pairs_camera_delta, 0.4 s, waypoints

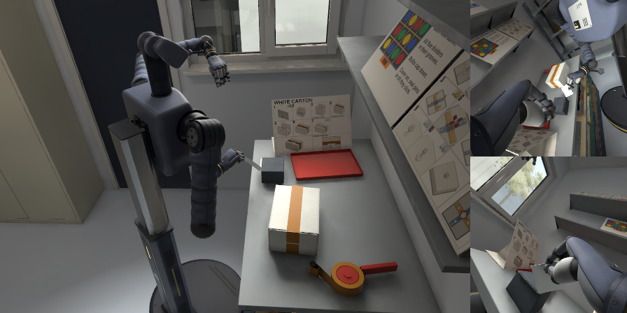R 32 8 1623, 70 9 71, 35 -91 -22, 0, tips 14 46 121, 17 53 125, 7 45 63, -10 43 56, -22 42 51. L -83 -359 1696, 18 91 37, -40 -27 87, 0, tips 15 -41 124, 21 -51 126, 4 -50 125, -12 -51 122, -27 -88 109. Base. Camera 1095, -8 -82 -57

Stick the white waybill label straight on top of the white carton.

R: position x=+63 y=-72 z=-22 rotation rx=-11.2 ry=-20.7 rz=-7.5 thumb thumb_x=+7 thumb_y=+31 thumb_z=-19 index index_x=+10 index_y=-42 index_z=-30 middle middle_x=+0 middle_y=+0 middle_z=+0 ring ring_x=+0 ring_y=+0 ring_z=+0 little little_x=+1 little_y=-1 little_z=+1 | L: position x=+44 y=+58 z=-22 thumb thumb_x=+0 thumb_y=-3 thumb_z=-1 index index_x=+0 index_y=+3 index_z=-1 middle middle_x=+0 middle_y=+1 middle_z=+0 ring ring_x=+0 ring_y=-1 ring_z=+0 little little_x=+0 little_y=+0 little_z=+0 | base forward=+0 left=+0 turn_left=+0.0
